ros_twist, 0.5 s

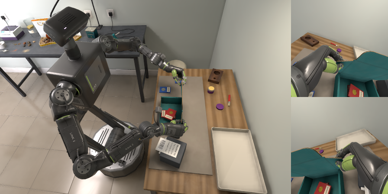R 585 -82 969, 19 79 -58, 97 -24 -1, 0, tips 15 38 124, 24 50 124, 7 54 125, -10 40 61, -21 40 55. L 543 190 973, 42 -72 -55, -86 -51 -1, 0, tips 15 -40 124, 24 -52 125, 6 -55 125, -10 -40 62, -21 -39 57. Base. Camera 607 -579 1764, -24 60 -76, 96 27 -9

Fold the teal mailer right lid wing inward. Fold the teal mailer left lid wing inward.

right_twist: {linear: {x: -0.056, y: 0.023, z: -0.007}, angular: {x: 0.15, y: -0.09, z: -0.65}}
right_gripper: {position: 0.000}
right_thumb: {thumb_x: 0.000, thumb_y: 0.000, thumb_z: 0.000}
right_index: {index_x: 0.000, index_y: 0.000, index_z: 0.000}
right_middle: {middle_x: -0.001, middle_y: -0.002, middle_z: 0.000}
right_ring: {ring_x: 0.000, ring_y: 0.001, ring_z: -0.005}
right_little: {little_x: -0.002, little_y: 0.001, little_z: -0.006}
left_twist: {linear: {x: -0.046, y: -0.037, z: -0.004}, angular: {x: -0.14, y: -0.12, z: 0.66}}
left_gripper: {position: 0.000}
left_thumb: {thumb_x: 0.000, thumb_y: 0.000, thumb_z: 0.000}
left_index: {index_x: 0.000, index_y: 0.000, index_z: 0.000}
left_middle: {middle_x: 0.000, middle_y: 0.000, middle_z: 0.000}
left_ring: {ring_x: 0.000, ring_y: 0.000, ring_z: -0.005}
left_little: {little_x: -0.001, little_y: -0.001, little_z: -0.008}
cmd_vel: {linear: {x: 0.000, y: 0.000}, angular: {z: 0.000}}
